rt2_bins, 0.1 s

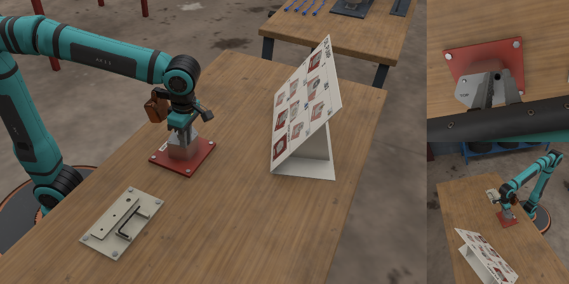R 505 209 88, 0 0 -100, 19 -98 0, 18. Camera 1056 -419 815, -44 61 -66, 81 59 1

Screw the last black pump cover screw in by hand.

0 128 128 128 128 128 128 214
